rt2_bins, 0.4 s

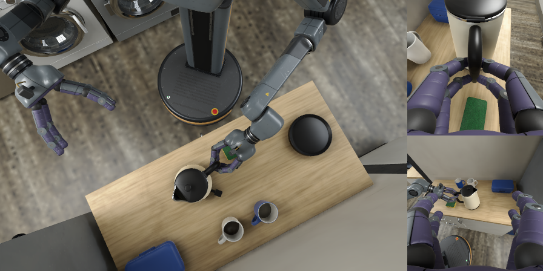R 568 -108 1342, 40 75 -52, 84 -53 -13, 151, tips 22 -87 176, 22 87 176, -22 87 176, -22 -87 176. L 544 263 1010, 63 -42 -65, -55 -83 0, 0, tips 23 9 174, 22 -9 175, -22 -15 175, -22 13 175. Camera 586 230 2023, -12 -5 -99, -31 95 -1

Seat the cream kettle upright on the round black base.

0 128 128 128 128 128 128 0 128 128 128 128 128 128 128 128 128 128 128 128 125 131 138 127 125 128 255 128 128 128 128 128 128 128 128 128 128 128 128
